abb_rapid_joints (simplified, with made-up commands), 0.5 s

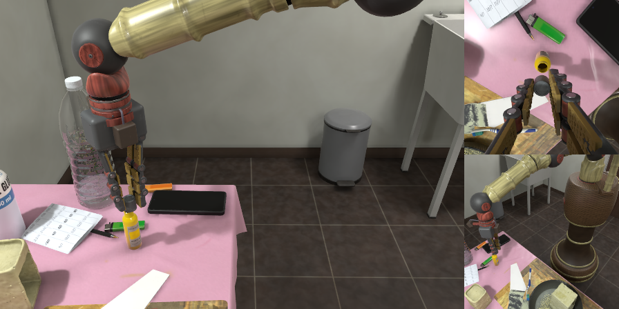R joints -42 63 30 16 0 70 -134, 648 555 136, 0 0 -100, -7 -100 0, 21. Torso joints 302. Camera 73 832 595, 62 -58 -52, -69 -72 -1
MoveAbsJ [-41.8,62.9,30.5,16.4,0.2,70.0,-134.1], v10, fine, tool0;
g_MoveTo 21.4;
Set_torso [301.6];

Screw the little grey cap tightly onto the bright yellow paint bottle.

MoveAbsJ [-41.2,66.3,27.3,15.0,0.2,71.0,-134.8], v30, fine, tool0;
g_MoveTo 0.3;
